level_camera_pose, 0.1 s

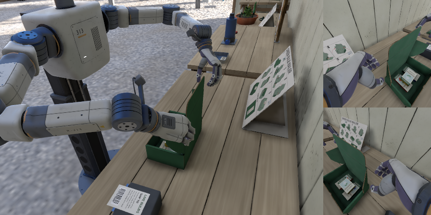R 11 447 498, 4 86 51, 100 0 -6, 39, tips 15 20 124, 21 74 126, 4 74 125, -13 75 121, -27 77 109. L 151 449 808, -35 86 -36, -71 1 71, 40, tips 15 -19 124, 21 -74 125, 4 -74 125, -12 -75 122, -28 -77 110. Base. Camera 688, -4 58 82, 100 7 0
R503612375504586551600500494039t500500500i500500500m500500500r500500500l500500500 L538612452465586464429501571040t500500500i500500500m500500500r500500500l500500500 B500500500

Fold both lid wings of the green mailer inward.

R504616374521577560595499468040 L539616451469577445413500550040
